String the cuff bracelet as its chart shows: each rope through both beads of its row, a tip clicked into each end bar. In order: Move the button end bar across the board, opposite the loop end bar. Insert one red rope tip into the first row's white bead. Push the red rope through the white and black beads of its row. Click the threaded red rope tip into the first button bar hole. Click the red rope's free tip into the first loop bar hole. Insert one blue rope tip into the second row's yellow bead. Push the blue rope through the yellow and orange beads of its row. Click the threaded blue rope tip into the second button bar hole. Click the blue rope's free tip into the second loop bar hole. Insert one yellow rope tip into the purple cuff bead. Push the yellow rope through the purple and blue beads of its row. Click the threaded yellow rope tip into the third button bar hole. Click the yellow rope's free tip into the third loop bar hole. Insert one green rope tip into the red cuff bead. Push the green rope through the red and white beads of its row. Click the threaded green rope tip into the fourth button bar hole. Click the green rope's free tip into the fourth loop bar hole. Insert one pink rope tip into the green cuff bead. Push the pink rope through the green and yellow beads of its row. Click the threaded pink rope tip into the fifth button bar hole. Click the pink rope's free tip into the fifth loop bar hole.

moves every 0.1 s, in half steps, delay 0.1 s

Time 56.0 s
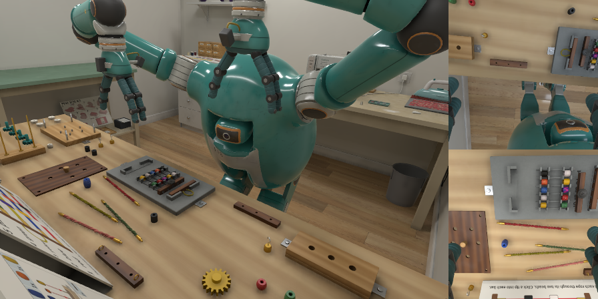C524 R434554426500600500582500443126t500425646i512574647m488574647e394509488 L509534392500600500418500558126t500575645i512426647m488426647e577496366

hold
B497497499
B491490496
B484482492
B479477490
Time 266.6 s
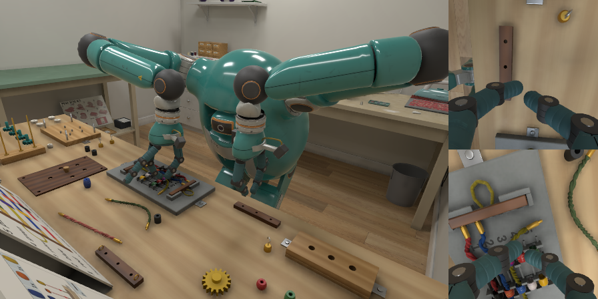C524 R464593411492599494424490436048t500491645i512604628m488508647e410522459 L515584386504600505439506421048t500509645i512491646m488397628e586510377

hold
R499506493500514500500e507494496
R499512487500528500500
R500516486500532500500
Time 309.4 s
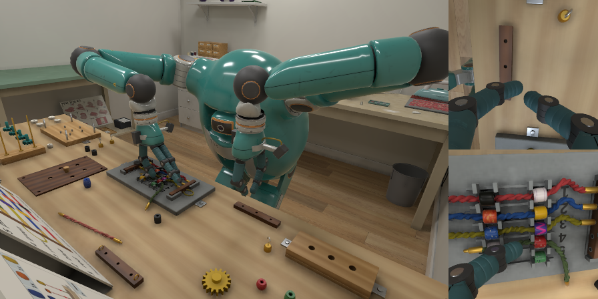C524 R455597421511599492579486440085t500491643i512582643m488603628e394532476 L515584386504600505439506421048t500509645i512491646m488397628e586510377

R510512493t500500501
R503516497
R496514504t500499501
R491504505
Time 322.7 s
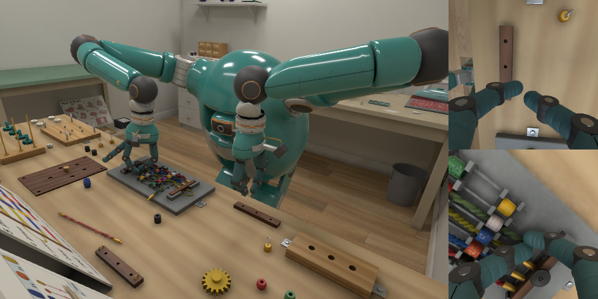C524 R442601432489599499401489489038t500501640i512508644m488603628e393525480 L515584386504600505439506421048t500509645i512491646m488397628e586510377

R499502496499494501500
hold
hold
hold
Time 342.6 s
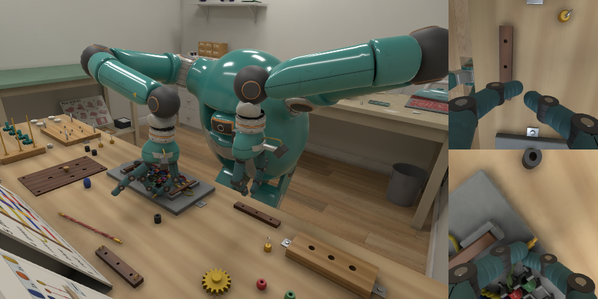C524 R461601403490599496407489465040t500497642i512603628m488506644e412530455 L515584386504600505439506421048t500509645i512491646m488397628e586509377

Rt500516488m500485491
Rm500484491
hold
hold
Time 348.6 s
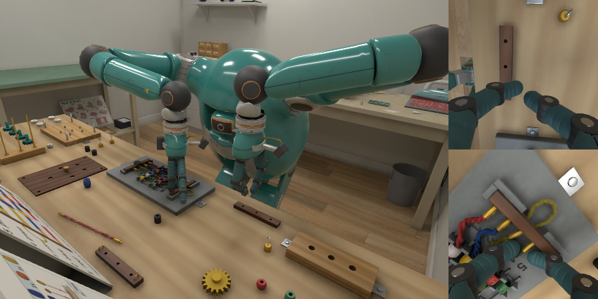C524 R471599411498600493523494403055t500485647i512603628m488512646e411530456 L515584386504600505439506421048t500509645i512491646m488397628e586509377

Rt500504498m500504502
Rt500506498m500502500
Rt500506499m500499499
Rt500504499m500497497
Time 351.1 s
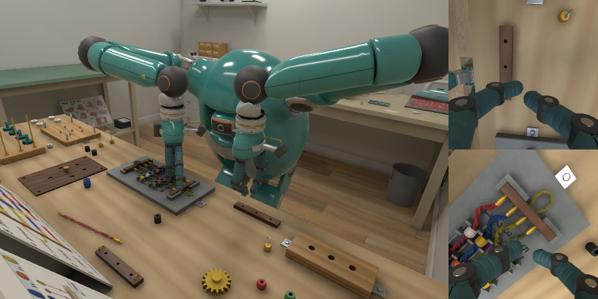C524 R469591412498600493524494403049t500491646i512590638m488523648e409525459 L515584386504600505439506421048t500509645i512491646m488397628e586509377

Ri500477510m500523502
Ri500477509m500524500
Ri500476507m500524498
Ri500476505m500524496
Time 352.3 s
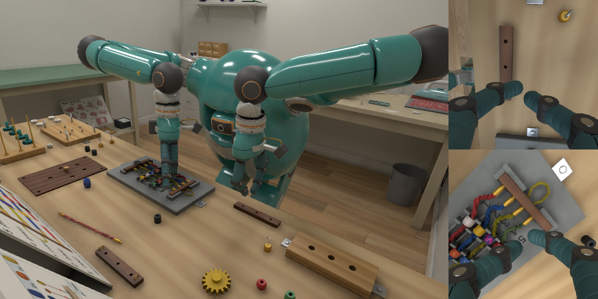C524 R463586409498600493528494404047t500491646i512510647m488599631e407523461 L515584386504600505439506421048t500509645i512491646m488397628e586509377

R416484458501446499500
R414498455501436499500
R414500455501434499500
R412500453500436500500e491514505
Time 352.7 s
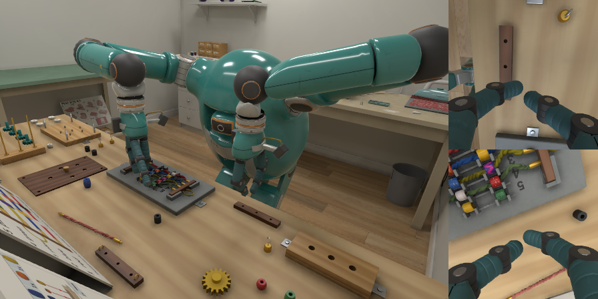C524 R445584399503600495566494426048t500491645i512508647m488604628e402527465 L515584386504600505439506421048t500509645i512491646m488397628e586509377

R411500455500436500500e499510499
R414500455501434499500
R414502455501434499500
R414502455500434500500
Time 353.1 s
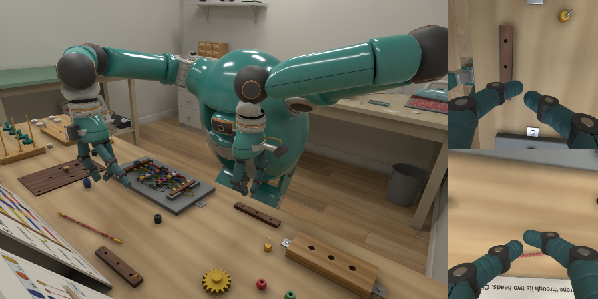C524 R426584389506600498593493465048t500491645i512508647m488604628e403531463 L515584386504600505439506421048t500509645i512491646m488397628e586509377

R416504455500436500500
R429520462500448500500
R446534471499460501500
R471524484500478503500
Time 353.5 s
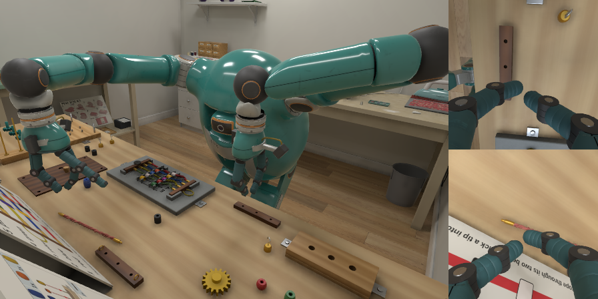C524 R410588381508600500600492504048t500491645i512508647m488604628e410535456 L515584386504600505439506421048t500509645i512491646m488397628e586509377

R492508494500492503500
hold
hold
R500524503
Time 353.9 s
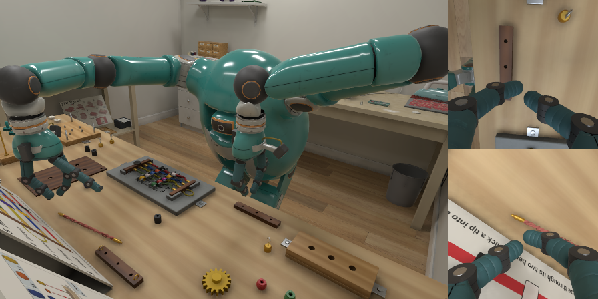C524 R409589380507600501600493507048t500491645i512508647m488604628e411536454 L515584386504600505439506421048t500509645i512491646m488397628e586509377

R500550506
R501560507e487524510
R503554506
R501538504
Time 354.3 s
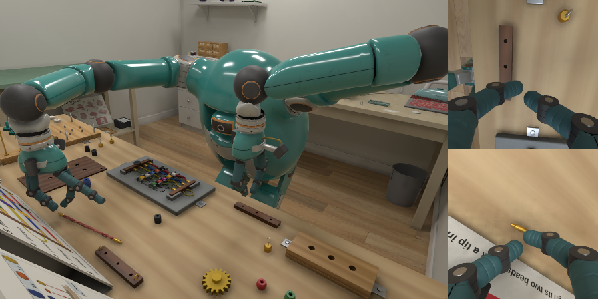C524 R409600382507600501600493507048t500491645i512508647m488604628e409541456 L515584386504600505439506421048t500509645i512491646m488397628e586509377

R500522503
R500512500
R500510500
R501508499
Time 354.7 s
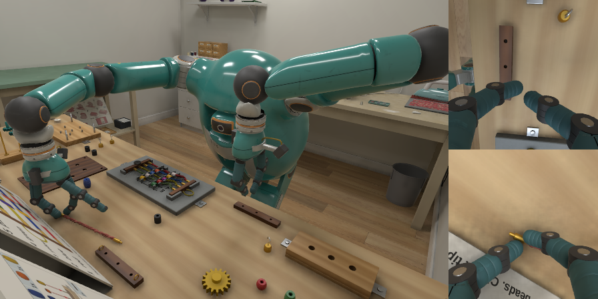C524 R409603382506600501600494507047t500491645i512508647m488604628e408543457 L515584386504600505439506421048t500509645i512491646m488397628e586509377

Rt500502499
Rt500503498
Rt500504497
Rt500504497
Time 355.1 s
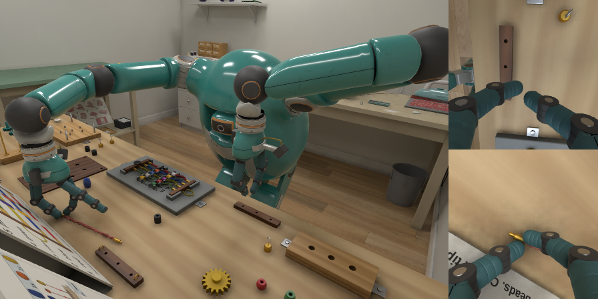C524 R409604382507600501600493507044t500494643i512507646m488604628e408543456 L515584386504600505439506421048t500509645i512491646m488397628e586509377

Rt500504497i500501500
Rt500508495i500495496
Rt500510494i500491494
Rt500513493i500488493
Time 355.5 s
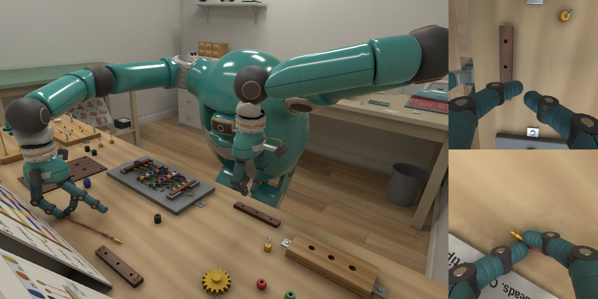C524 R410604382507600501600493507041t500497641i512507644m488604628e408543456 L515584386504600505439506421048t500509645i512491646m488397628e586509377

Rt500514492i500484491
Rt500515490i500481490
Rt500516489
Ri500482490
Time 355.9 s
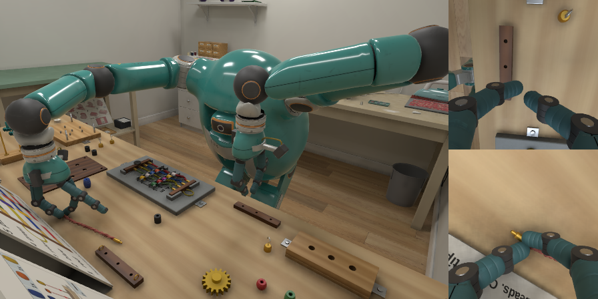C524 R409604382507600501600493507040t500498641i512507644m488604628e408543456 L515584386504600505439506421048t500509645i512491646m488397628e586509377

hold
hold
hold
hold
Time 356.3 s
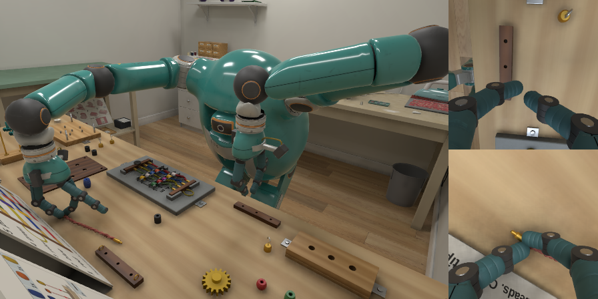C524 R410604382507600501600493507040t500498641i512507644m488604628e408543456 L515584386504600505439506421048t500509645i512491646m488397628e586509377

hold
hold
hold
R500496500
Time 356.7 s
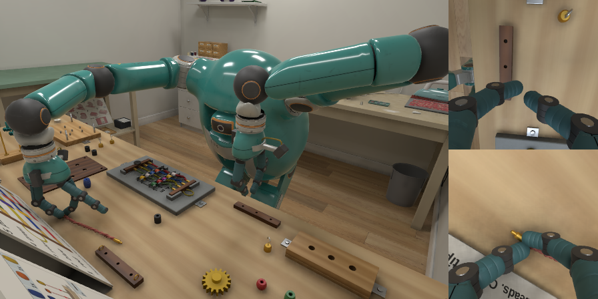C524 R410604382507600501600493507040t500498641i512507644m488604628e408543456 L515584386504600505439506421048t500509645i512491646m488397628e586509377

R500490500
R500478500
R503466500
R504452499
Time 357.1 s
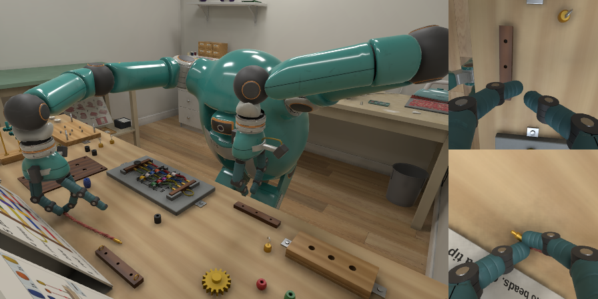C524 R410600382507600501600493507040t500498641i512507644m488604628e408541456 L515584386504600505439506421048t500509645i512491646m488397628e586509377

R506442497
R507428496
R510414496499500499500e511452498
R511404495496498501500e513444496
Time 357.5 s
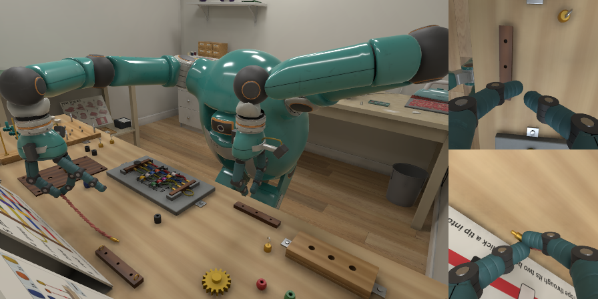C524 R411584381507600500599493507040t500498641i512507644m488604628e410533456 L515584386504600505439506421048t500509645i512491646m488397628e586509377

R514400495494498503500e513448502
R523402492491498503500e514448503
R530410488490498504500
R540430484490498504500
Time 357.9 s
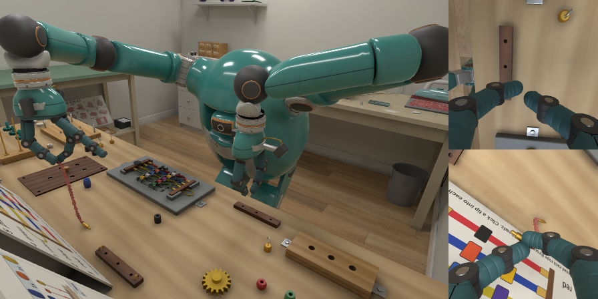C524 R416563379505600494599496509040t500498641i512507644m488604628e413522456 L515584386504600505439506421048t500509645i512491646m488397628e586509377

R547444480489498502500
R553462478490496501500
R557480476
R557502476499498499500
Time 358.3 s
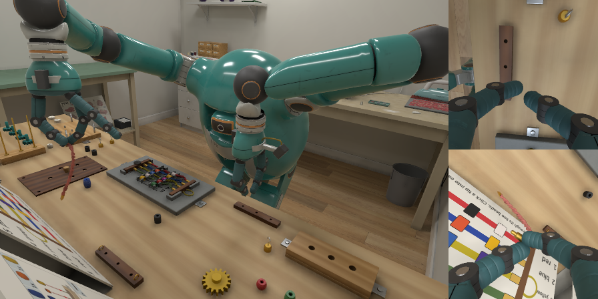C524 R427554375503599488599498512040t500498641i512507644m488604628e418517453 L515584386504600505439506421048t500509645i512491646m488397628e586509377

R556520480501498499500
R547536489504496499500
R541544497509498497500
R535552508514498495500
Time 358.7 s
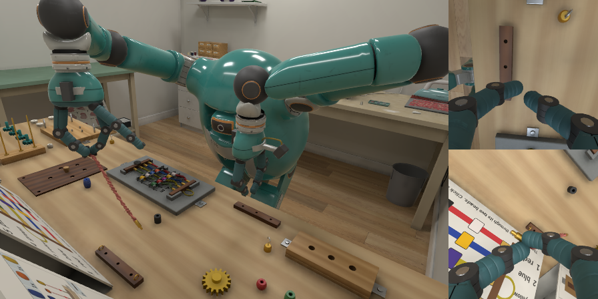C524 R438561372505599491599496513040t500498641i512507644m488604628e423521449 L515584386504600505439506421048t500509645i512491646m488397628e586509377

R532554517517498495500e510520488
R529556528513498499500
R529556536506500500500
R527556543
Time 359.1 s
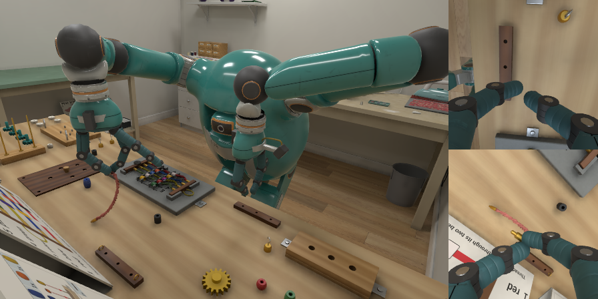C524 R445573378506600500599494514040t500498641i512507644m488604628e421526449 L515584386504600505439506421048t500509645i512491646m488397628e586509377

R530554549500500497500
R535550552
R537546553499500496500
R534544553497502494500
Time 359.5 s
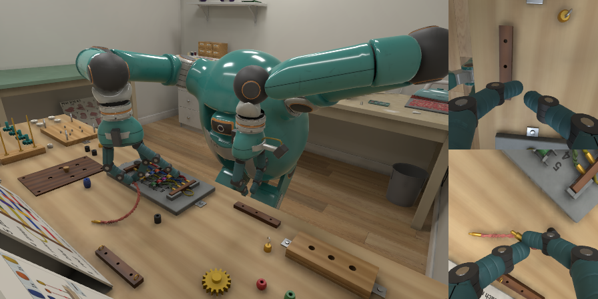C524 R452584389508600499599492514040t500498641i512507644m488604628e411532455 L515584386504600505439506421048t500509645i512491646m488397628e586509377

R532540555497502494500e468514527
R532538552495502494500
R528534548492502494500
R523530542490502493500
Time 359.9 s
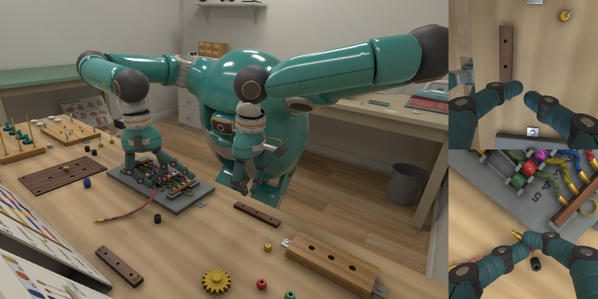C524 R459593400512599495599489512040t500498641i512507644m488604628e404535461 L515584386504600505439506421048t500509645i512491646m488397628e586509377

R519522535490502493500
R515520527492502494500
R511514520493502496500
R507510513494502497500
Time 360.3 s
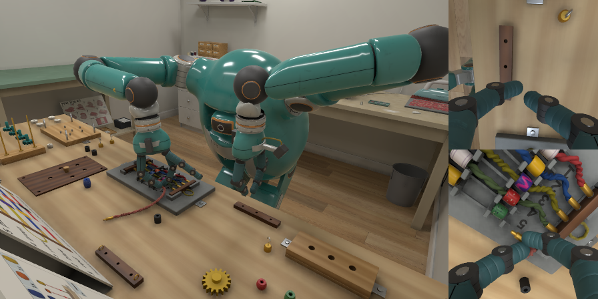C524 R463597407516598488598486511040t500498641i512507644m488604628e400539466 L515584386504600505439506421048t500509645i512491646m488397628e586509377

R503506509494500497500
R501504504496500498500
hold
R500500500
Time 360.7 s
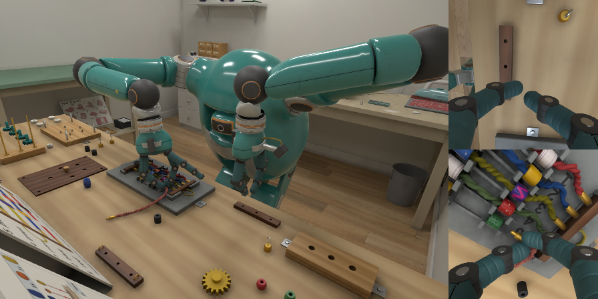C524 R463598408517597485598485511040t500498641i512507644m488604628e398539468 L515584386504600505439506421048t500509645i512491646m488397628e586509377

hold
hold
hold
hold
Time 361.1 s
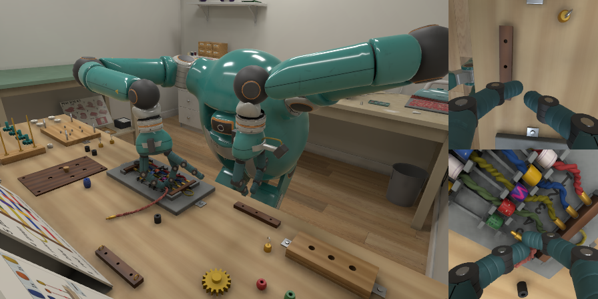C524 R463598408517597485598485511040t500498641i512507644m488604628e398539468 L515584386504600505439506421048t500509645i512491646m488397628e586509377

hold
hold
hold
hold
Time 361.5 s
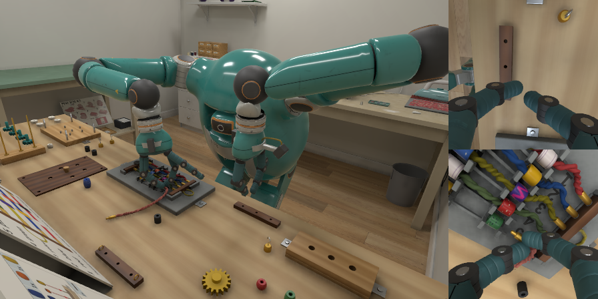C524 R463598408517597485598485511040t500498641i512507644m488604628e398539468 L515584386504600505439506421048t500509645i512491646m488397628e586509377

hold
hold
hold
hold
R499500501
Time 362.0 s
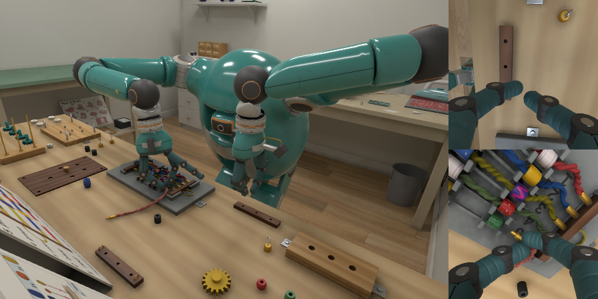C524 R463598408517597485598485511040t500498641i512507644m488604628e398539468 L515584386504600505439506421048t500509645i512491646m488397628e586509377

R494502503497504497500
R490502507495508494500
R488502508496506496500
R490502507497504497500
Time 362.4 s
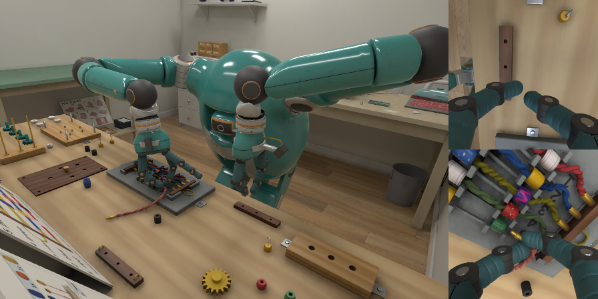C524 R461598409519596481598482508040t500498641i512507644m488604628e396540471 L515584386504600505439506421048t500509645i512491646m488397628e586509377

R491502505
R493500504
R494500505
R494502505
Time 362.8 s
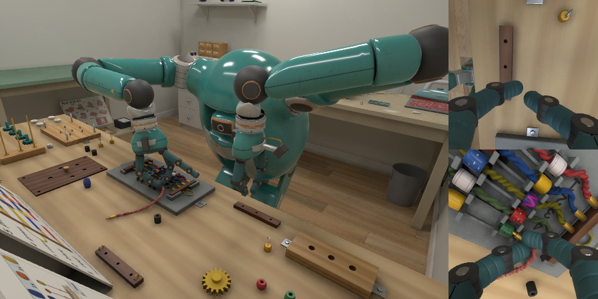C524 R460598410519596481598482507040t500498641i512507644m488604628e395540473 L515584386504600505439506421048t500509645i512491646m488397628e586509377

R496500504
R499500501
hold
hold
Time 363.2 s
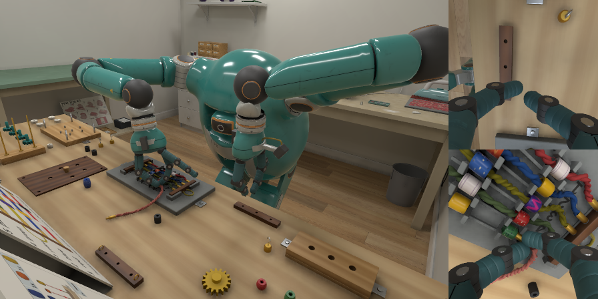C524 R459599410519596481598482507040t500498641i512507644m488604628e394541474 L515584386504600505439506421048t500509645i512491646m488397628e586509377

hold
Rt500491505i500503502
Rt500486507i500505503
Rt500481508i500507504
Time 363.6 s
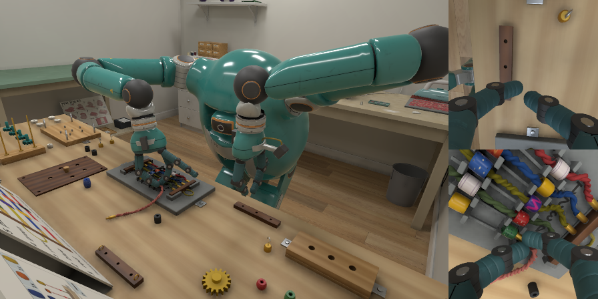C524 R460598410519596481598482508043t500496643i512508645m488604628e394540474 L515584386504600505439506421048t500509645i512491646m488397628e586509377

Rt500480507i500505503
Rt500482505i500499500
Rt500485502i500496498
Rt500488500
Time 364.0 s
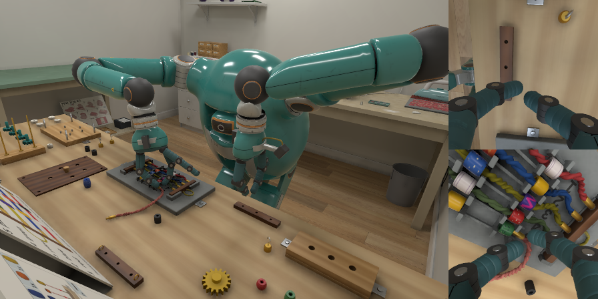C524 R460598410520596480598481508049t500491644i512511647m488604628e395540474 L516584386504600505439506421048t500509645i512491646m488397628e586509377

Rt500490500
Rt500490503i500499499
Rt500491506
Rt500495507
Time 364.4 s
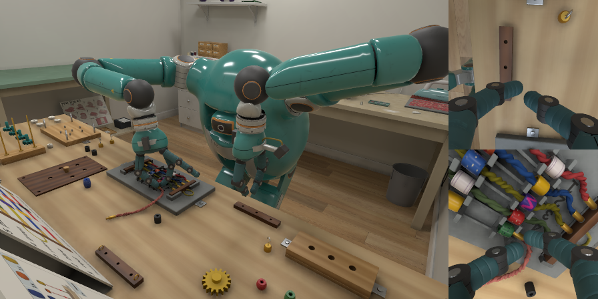C524 R460598410520596480598481508047t500492642i512508645m488604628e395541474 L515584386504600505439506421048t500509645i512491646m488397628e586509377

Rt500500506
Rt500499506
R496500501t500495506
R499494501t500491504e501490499
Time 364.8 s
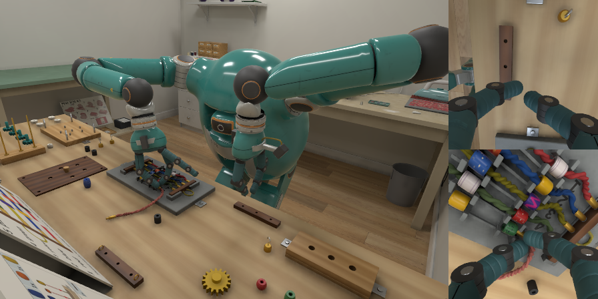C524 R459598410519596480598482508043t500496647i512508645m488604628e394540474 L515584386504600505439506421048t500509645i512491646m488397628e586509377

R500490500501504501500t500488501e501484499
R500490500503510500500t500487499
R500490500506520500500t500487499
R503494497510528499500t500489497
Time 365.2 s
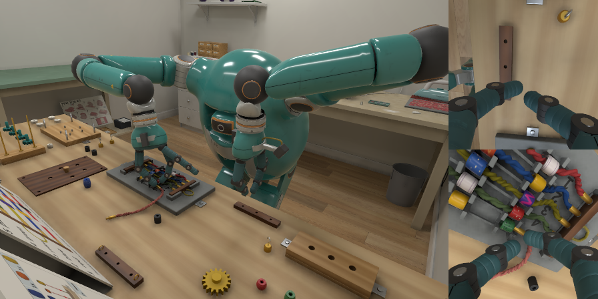C524 R460595410518597481598482499054t500484647i512508645m488604628e395538473 L515584386504600505439506421048t500509645i512491646m488397628e586509377

R506496495510534499500t500501496
R506498495510536499500t500509498i500500501
R506498497511534500500t500510500
R507496496511534500500t500507501
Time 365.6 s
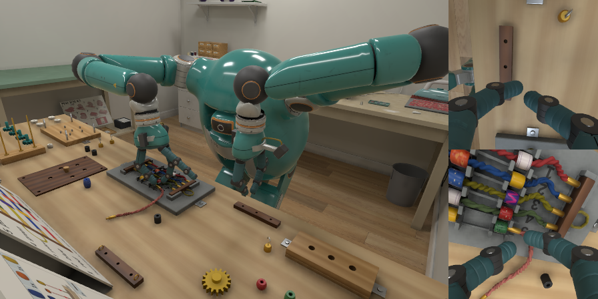C524 R461595409514598485595482473051t500488644i512509646m488604628e398536469 L515584386504600505439506421048t500509645i512491646m488397628e586509377

R506496495510534499500t500503501
R506496495510534499500
R504496496510534499500
R506498497510532499500e513490485
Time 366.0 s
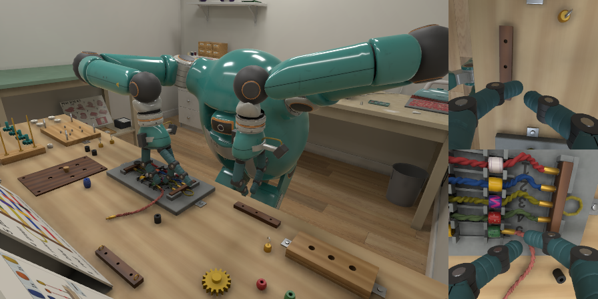C524 R462594408511599490584485448048t500491645i512509646m488604628e401535465 L515584386504600505439506421048t500509645i512491646m488397628e586509377

R503500497506520500500
hold
R500498500
hold
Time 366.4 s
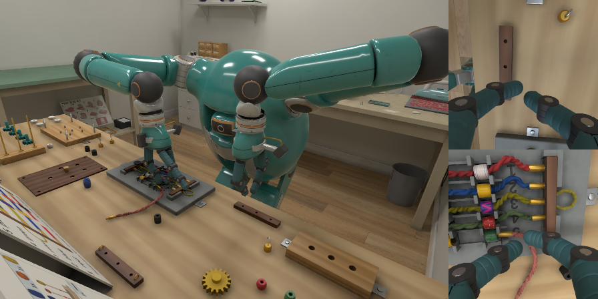C524 R462594408511599491579486440048t500491645i512509646m488604628e402534464 L515584386504600505439506421048t500509645i512491646m488397628e586509377

Rt500497500i500511501
Ri500513501
Ri500522505
Ri500523504
Ri500524502
